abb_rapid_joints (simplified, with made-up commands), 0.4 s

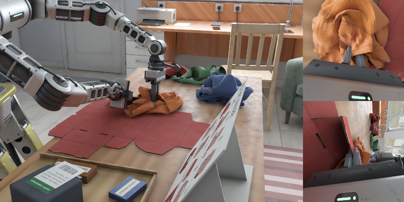R joints 53 10 -88 76 60 -14 -96, 462 174 40, 30 84 -45, 14 43 89, 2. L joints 86 22 -120 51 117 -63 2, 566 193 30, -4 -13 -99, -34 -93 14, 13. Torso joints 415. Base. Camera 579 -1168 534, -2 93 -35, 100 2 1
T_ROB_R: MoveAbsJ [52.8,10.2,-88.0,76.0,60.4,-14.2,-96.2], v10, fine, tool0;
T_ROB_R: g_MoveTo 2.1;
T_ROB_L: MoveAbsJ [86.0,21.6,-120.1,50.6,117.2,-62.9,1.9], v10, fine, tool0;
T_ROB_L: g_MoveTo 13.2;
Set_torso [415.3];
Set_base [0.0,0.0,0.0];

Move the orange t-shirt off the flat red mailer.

T_ROB_R: MoveAbsJ [52.9,10.1,-88.3,75.5,60.4,-14.4,-96.4], v10, fine, tool0;
T_ROB_R: g_MoveTo 0.0;
T_ROB_L: MoveAbsJ [85.6,21.0,-119.7,49.2,117.0,-62.5,1.3], v20, fine, tool0;
T_ROB_L: g_MoveTo 6.3;
